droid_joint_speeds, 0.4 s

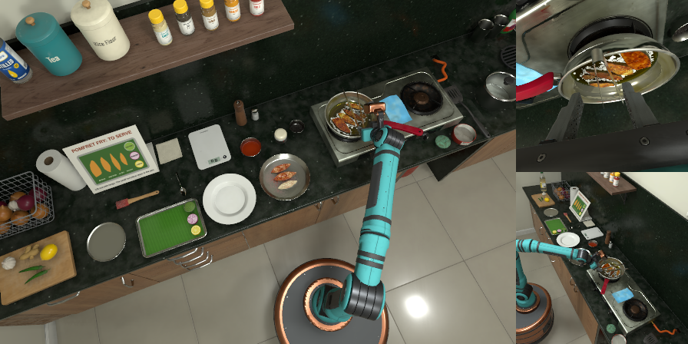R joints 31 -4 97 22 49 -33, 685 -297 236, 67 -7 -74, 11 99 0, 51. Base. Camera 76 264 1498, 39 -5 -92, -25 -97 -6

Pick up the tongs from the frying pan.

[-0.08, 0.15, 0.06, 0.32, -0.45, -0.25, 0.53, 0.000, 0.000, 0.000]
